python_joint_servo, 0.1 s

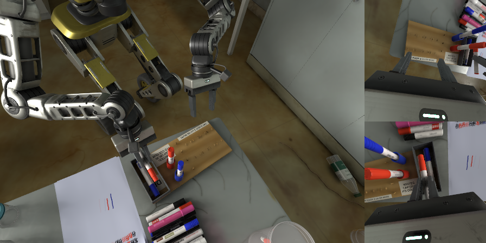R joints 11 33 -29 114 17 -88 -133, 431 -230 88, 41 -8 -91, -20 -98 0, 14. L joints 43 25 -64 107 34 -78 -125, 449 17 139, 40 -27 -88, -26 -95 17, 67. Torso joints 135. Base. Camera 650 -323 670, -35 41 -85, 71 70 4
right.servo_j([0.189, 0.573, -0.499, 1.987, 0.299, -1.535, -2.326])
right.gripper.move(0.014)
left.servo_j([0.752, 0.434, -1.126, 1.876, 0.591, -1.369, -2.175])
left.gripper.move(0.067)
torso.move(0.135)
base.move(0.000, 0.000, 0.000)

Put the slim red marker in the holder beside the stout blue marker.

right.servo_j([0.247, 0.549, -0.503, 1.881, 0.308, -1.492, -2.359])
right.gripper.move(0.000)
left.servo_j([0.708, 0.465, -1.203, 1.941, 0.375, -1.344, -2.124])
left.gripper.move(0.069)
